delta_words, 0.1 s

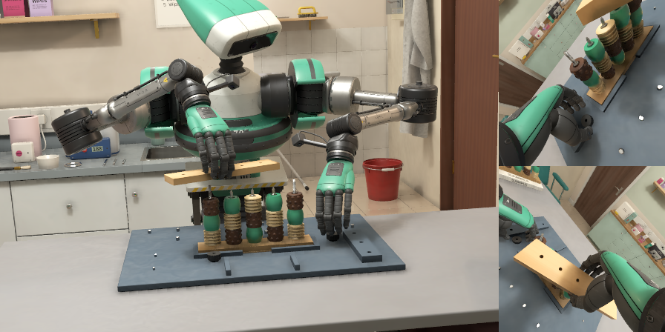R -77 303 1451, 2 100 0, 46 0 -89, 49, tips 15 15 124, 21 79 125, 4 79 125, -13 79 122, -28 76 109. L 151 441 1473, 1 100 1, 34 -2 94, 42, tips 15 -19 124, 21 -76 125, 4 -76 126, -13 -76 122, -28 -78 109. Base. Camera 490, -1 20 98, 100 5 0

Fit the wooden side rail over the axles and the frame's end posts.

R right 24 up 2 near 5 cw 9 tipleft 1 close 15t500517497i500490499m500495499r500498500l500500500 L right 0 open 1t500500500i500501501m500500500r500500500l500500500 B500500500
